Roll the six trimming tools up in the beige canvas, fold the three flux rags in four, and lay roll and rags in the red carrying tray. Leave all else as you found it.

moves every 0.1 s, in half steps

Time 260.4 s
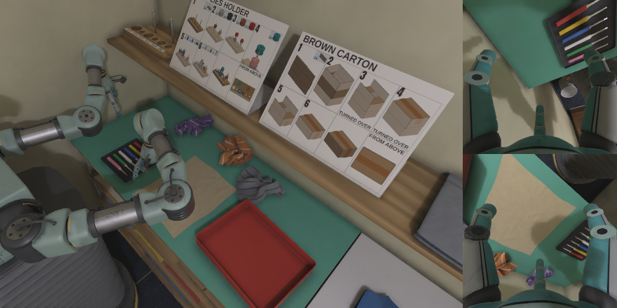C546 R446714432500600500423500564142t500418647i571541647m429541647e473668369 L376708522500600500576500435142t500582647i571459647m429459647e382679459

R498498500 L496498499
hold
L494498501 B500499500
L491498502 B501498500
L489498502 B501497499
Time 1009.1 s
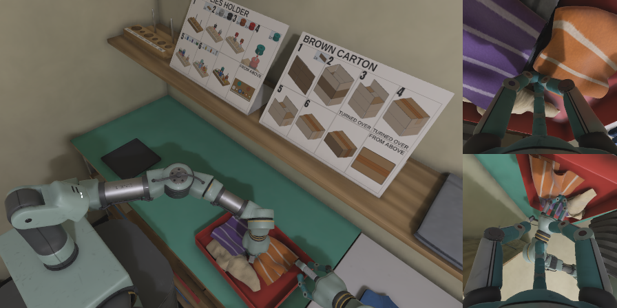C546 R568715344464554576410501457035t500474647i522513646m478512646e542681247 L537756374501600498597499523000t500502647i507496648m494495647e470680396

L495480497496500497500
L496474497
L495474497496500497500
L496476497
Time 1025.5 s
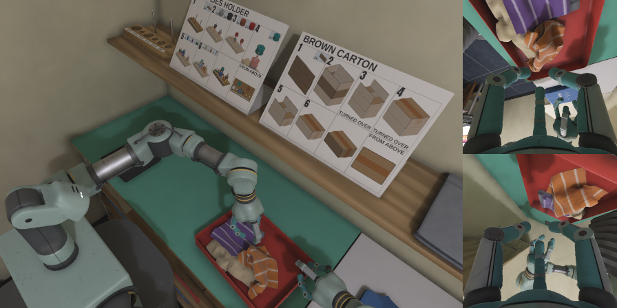C546 R568715344464554576410501457035t500474647i522513646m478512646e542681247 L530713371520595476560507579035t500526646i522487647m478487647e456658418

L498504502507506497500
hold
hold
L496498499
hold
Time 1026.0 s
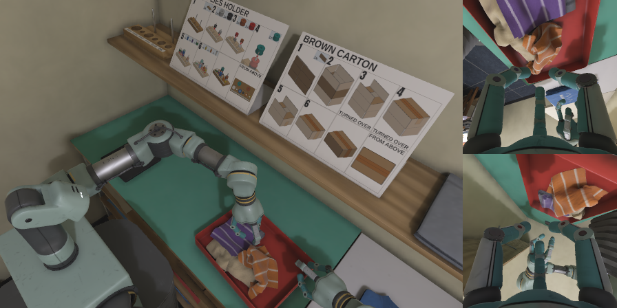C546 R568715344464554576410501457035t500474647i522513646m478512646e542681247 L530714371520596479563504578035t500526646i522487647m478487647e456658418

R492498500498500498500t500499500i501501500m499501500 L493498503498500498500
R482500498495498493500 L488496508495502495500
R468506497491496486500t500499500i502501500m499501500 L480492518490502490500
R452510496486492479500t500499500 L472490527487504485500
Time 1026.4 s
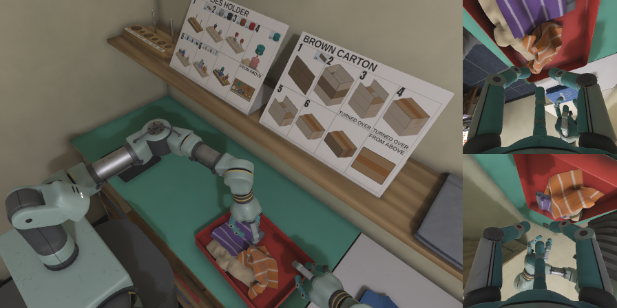C546 R566716344465558574411503455038t500473647i523514646m477513647e541681246 L529714372523594475563505577035t500526646i522487647m478487647e454659421

R442514496481490474500t500498500m499501500 L464490533483504482500
R440518494479490471500 L462490535484504480500
R442522494477490471500t500498500i502501500m498501500 L462490535482504480500
R444524492477490471500 L464490533484504480500
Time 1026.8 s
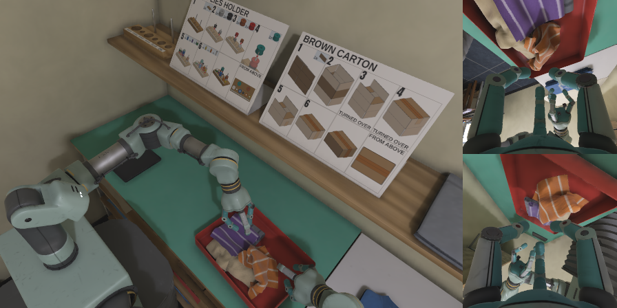C546 R557720343471571564414511450041t500471647i525514647m475514647e540679243 L524712378532588466566505575035t500526646i522487647m478487647e445664432

R448526493477490473500t500499500 L464492533484504480500
R450528494477490473500 L462492533484506480500
R454530495475490474500t500499500i501501500m499501500 L462492533484506480500
R456532495475490474500 L463492531484504480500
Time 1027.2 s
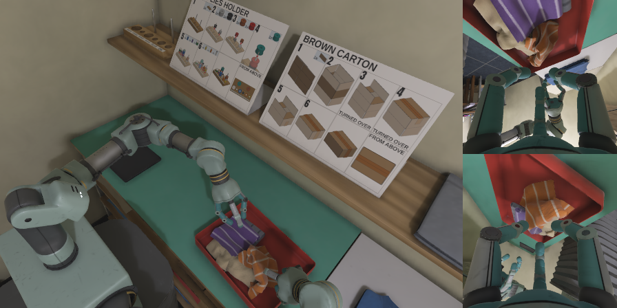C546 R549725342480583552419516443044t500470647i526515647m474515647e540679243 L519711383540581457568504573035t500526646i522487647m478487647e434670441

R460532496472490476500t500498500i502501500m498501500 L463492529483504482500
R462536496472490476500 L465490530483504482500
R466534495474492478500 L468492526487504483500
R474530497477492481500 L473494523489502485500
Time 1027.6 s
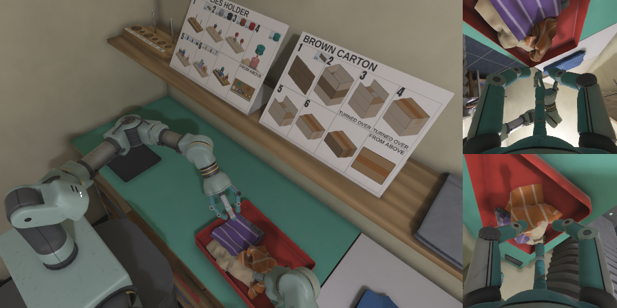C546 R544732341489592538425517436047t500468647i527516647m473516647e542679247 L514710388547573450570504571035t500526646i522487647m478487647e424677447

R482520496484494487500 L479494514492502490500
hold
R494502499 L493496503
hold
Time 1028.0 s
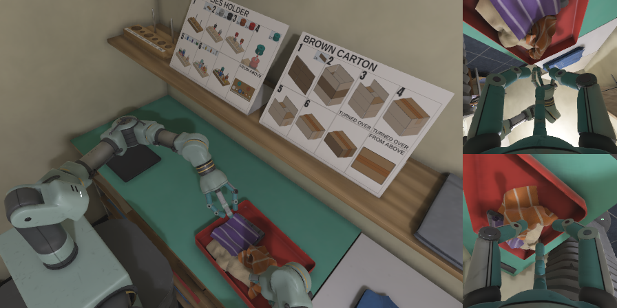C546 R543734340492594534427517434047t500468647i528516647m473516647e543679250 L512710389549570448571503571035t500526646i522487647m478487647e420680449

hold
R495504503
R494512507
R494524509
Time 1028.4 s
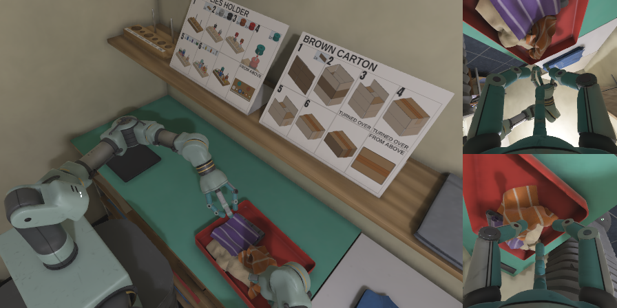C546 R542735341492594533427517434047t500468647i528516647m473516647e544679250 L512710389549570448571503571035t500526646i522487647m478487647e420680449

R496532511
R495536513
R495534513
R493530513
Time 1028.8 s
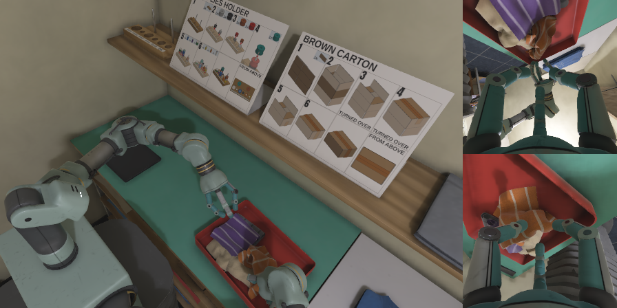C546 R542741343492594533427517434047t500468647i528516647m473516647e545682253 L512710389549570448571503571035t500526646i522487647m478487647e420680449

R494528511
R494526509
R494522509e505506513
R496516507e505502513
